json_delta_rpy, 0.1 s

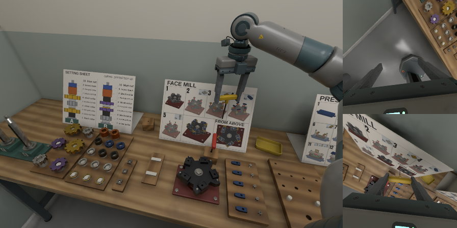R 546 -454 1079, -1 -1 -100, -26 -97 1, 77. L 392 403 1125, 0 0 -100, 41 -91 0, 128. Base. Camera 135 -32 1416, 73 -31 -61, -39 -92 0

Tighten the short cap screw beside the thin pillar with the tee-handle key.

{"right": {"grip": 0.52}, "base": {"forward": -1.7, "left": -3.9, "turn_left": -1.6}}
